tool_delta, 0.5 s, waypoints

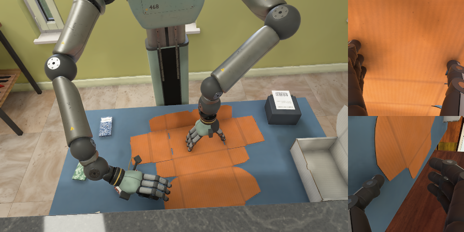R -93 796 314, 83 53 -17, 52 -85 -11, 69, tips 0 -44 145, 23 43 146, 0 43 146, -23 43 146. L 87 841 556, -1 100 0, 99 1 17, 126, tips 0 76 145, 23 -74 146, 0 -74 147, -23 -74 146. Base. Camera 858, -4 77 64, 100 6 0

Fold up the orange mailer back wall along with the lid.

R496500505500502499501t500500500 L503502519500501502492t500475507i500511504m500507503r500505502 B500500500
